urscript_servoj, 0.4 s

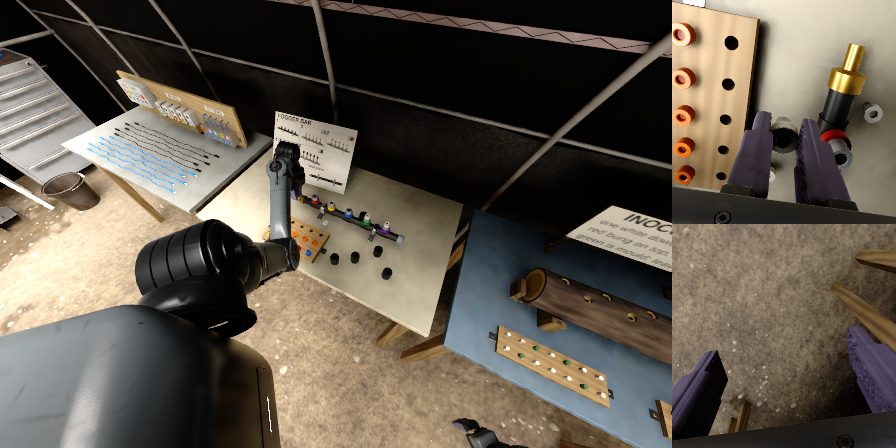R joints 7 -2 -11 92 -1 -99 12, 469 -163 861, 0 0 -100, 0 100 0, 94. L joints 13 21 77 85 -24 -111 -100, 205 731 959, -1 0 -100, 70 71 -1, 22. Torso joints 533. Base. Head 73 55. Camera 181 69 1656, 16 55 -82, 96 -29 0
servoj([0.1270, -0.0264, -0.1840, 1.5999, -0.0189, -1.7293, 0.2045]) # right
rq_move(0) # right
servoj([0.2226, 0.3719, 1.3453, 1.4870, -0.4169, -1.9310, -1.7427]) # left
rq_move(196) # left
set_torso([0.533])
set_base([0.000, 0.000, 0.0000])
set_head([1.2816, 0.9577])

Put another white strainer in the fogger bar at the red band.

servoj([0.1261, -0.0265, -0.1833, 1.6008, -0.0191, -1.7300, 0.2040]) # right
servoj([0.2977, 0.4789, 1.1656, 1.2736, -0.3711, -1.8443, -1.6312]) # left
rq_move(254) # left
set_base([0.000, 0.000, 0.0001])
